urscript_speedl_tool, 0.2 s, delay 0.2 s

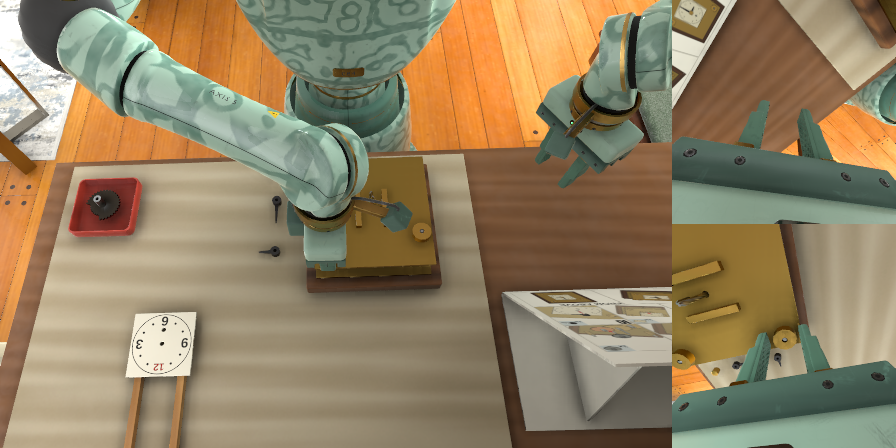R -27 609 259, -1 100 0, 1 0 -100, 36. L 293 574 364, -1 100 -1, -52 0 85, 36. Base. Camera 706, -2 90 44, 100 3 0

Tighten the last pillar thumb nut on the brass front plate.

speedl(in_tool([0.000, -0.001, 0.001, -0.01, -0.01, -2.23]), a=5) # right
rq_move(172) # right
speedl(in_tool([0.000, 0.000, 0.000, 0.00, 0.00, 0.00]), a=5) # left
rq_move(171) # left
set_base([0.000, 0.000, 0.00])
